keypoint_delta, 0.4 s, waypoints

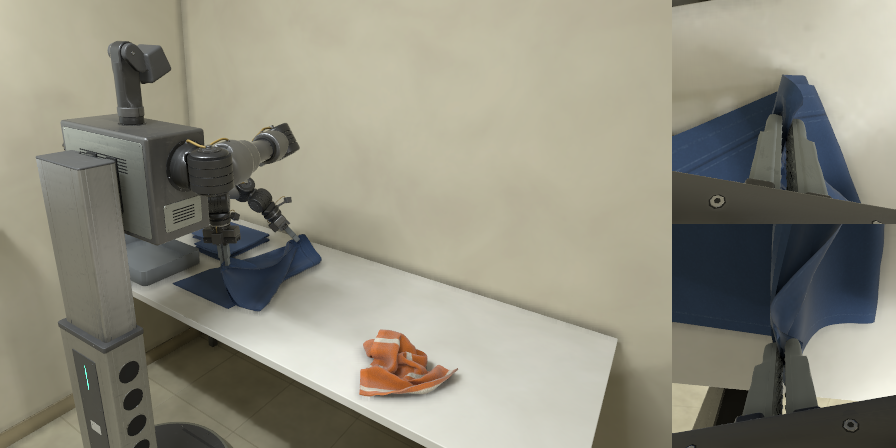R -343 707 1449, 8 100 -5, 98 -9 -16, 5. L -133 752 1773, 67 74 2, 26 -22 -94, 6. Base. Camera 850, 1 36 93, 100 -4 0

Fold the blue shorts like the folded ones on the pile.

R466516523487499502497501506 L487513508504495492505496502 B500500500
